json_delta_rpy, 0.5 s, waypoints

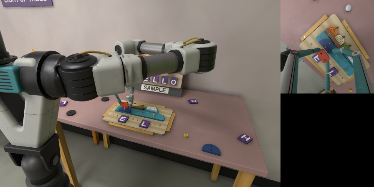R 413 -231 83, 0 0 -100, 15 -99 0, 52, tips 0 -34 199, 24 14 199, -30 18 199. Base. Camera -341 -427 546, 87 14 -47, 15 -99 -1

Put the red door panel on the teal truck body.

{"arm": {"position": {"x": 16.9, "y": -73.7, "z": -34.8}, "rotation": {"roll": -0.1, "pitch": -0.3, "yaw": 8.3}, "grip": 0.21, "thumb": {"thumb_x": 0.0, "thumb_y": 3.7, "thumb_z": -0.5}, "index": {"index_x": -0.2, "index_y": -0.2, "index_z": -0.1}, "middle": {"middle_x": 4.6, "middle_y": -6.4, "middle_z": -1.1}}, "base": {"forward": 0.0, "left": 0.4, "turn_left": 0.0}}
